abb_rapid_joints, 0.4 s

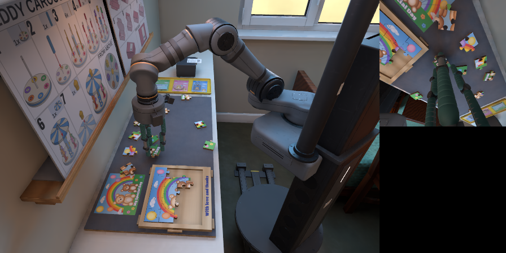R joints -37 -39 39 75 -22 77 -89, 286 519 48, 0 0 -100, 58 81 0, 46. Torso joints 581. Base. Camera -301 779 633, 64 -46 -61, -58 -82 1
MoveAbsJ [-37.3,-39.2,39.1,75.4,-21.9,77.2,-89.4], vmax, fine, tool0;
g_MoveTo 45.7;
Set_torso [580.9];
Set_base [0.0,0.0,0.0];

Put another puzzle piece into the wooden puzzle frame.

MoveAbsJ [-38.2,-50.0,32.3,87.1,-19.7,71.4,-80.0], vmax, fine, tool0;
g_MoveTo 36.2;
Set_base [-0.1,0.1,0.0];
